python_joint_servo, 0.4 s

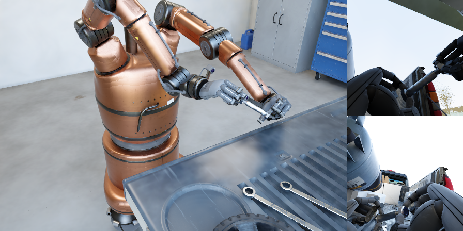R joints -3 53 2 104 -7 -68 17, 666 -50 983, 77 48 -42, 61 -38 69, 7, tips 15 23 90, 15 51 92, 6 36 62, -8 34 55. L joints -6 93 -34 35 -32 -79 78, 718 -24 953, 31 -95 -10, -52 -8 -85, 7, tips 15 -25 90, 15 -52 91, 5 -38 52, -8 -36 47. Torso joints 69. Camera 1070 -562 1326, -69 50 -52, 59 81 -1
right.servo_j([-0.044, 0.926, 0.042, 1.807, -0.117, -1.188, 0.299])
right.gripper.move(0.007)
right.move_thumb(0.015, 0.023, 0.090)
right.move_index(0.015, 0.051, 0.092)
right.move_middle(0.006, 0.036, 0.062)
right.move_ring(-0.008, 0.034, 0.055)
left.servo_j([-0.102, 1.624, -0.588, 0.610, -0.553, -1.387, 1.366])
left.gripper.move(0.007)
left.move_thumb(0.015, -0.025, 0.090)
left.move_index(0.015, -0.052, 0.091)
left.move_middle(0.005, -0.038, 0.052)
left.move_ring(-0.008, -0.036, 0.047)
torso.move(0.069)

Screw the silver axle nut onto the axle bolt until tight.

right.servo_j([-0.044, 0.924, 0.047, 1.809, -0.106, -1.184, 0.303])
right.gripper.move(0.000)
right.move_thumb(0.016, 0.032, 0.088)
right.move_index(0.017, 0.042, 0.088)
right.move_middle(0.006, 0.036, 0.058)
right.move_ring(-0.008, 0.034, 0.051)
left.servo_j([-0.103, 1.623, -0.588, 0.614, -0.553, -1.388, 1.366])
left.gripper.move(0.000)
left.move_thumb(0.016, -0.033, 0.087)
left.move_index(0.016, -0.044, 0.087)
